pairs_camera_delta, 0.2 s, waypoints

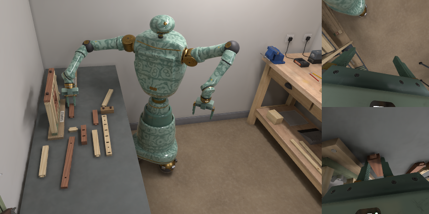R -637 -16 1895, 6 99 14, 97 -9 24, 31. L 279 53 1793, -7 80 59, 93 27 -25, 110. Base. Camera 2021, 7 -80 -60

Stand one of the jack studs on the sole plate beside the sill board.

R: position x=+0 y=-2 z=-1 grip=-10 | L: position x=+0 y=+0 z=+0 | base forward=+0 left=+0 turn_left=+0.0
